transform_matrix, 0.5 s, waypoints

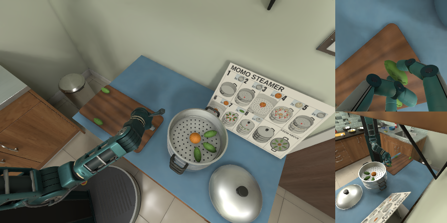R 490 146 88, 22 30 -93, -54 -75 -37, 31, tips 0 30 107, 17 10 153, -18 10 151. Base. Camera 437 -174 739, 23 44 -87, 90 -44 1
matrix: 0.810 -0.543 0.219 0.490 -0.586 -0.751 0.305 0.146 -0.001 -0.375 -0.927 0.088; gripper: 0.031; thumb: 0.000 0.030 0.107; index: 0.017 0.010 0.153; middle: -0.018 0.010 0.151
base: 0.000 0.000 0.000

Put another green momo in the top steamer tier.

matrix: 0.810 -0.543 0.219 0.499 -0.586 -0.751 0.305 0.140 -0.001 -0.375 -0.927 0.166; gripper: 0.016; thumb: 0.000 0.030 0.106; index: 0.011 0.007 0.150; middle: -0.012 0.006 0.148
base: 0.000 0.000 0.001
